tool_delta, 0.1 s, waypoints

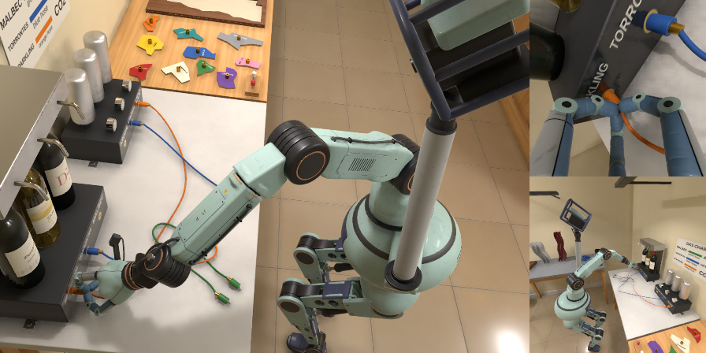R -286 1010 506, -75 65 6, 65 76 -4, 4, tips 0 -8 129, 10 4 133, -10 4 133. Base. Camera 1831, 9 75 66, 99 -12 0

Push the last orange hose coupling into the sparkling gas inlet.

R500497500501500500510t500490504i505505500m494505500 B500500500
